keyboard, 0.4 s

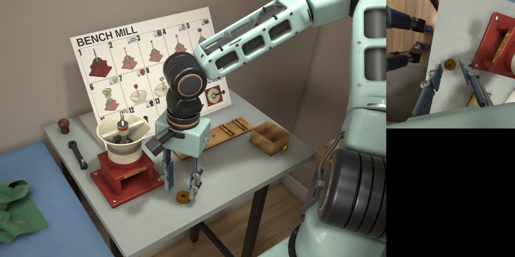R 2 628 592, 0 100 0, -92 0 40, 47. Base. Camera 679, 3 62 79, 100 -5 0

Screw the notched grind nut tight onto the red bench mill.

> d3 f7 w3
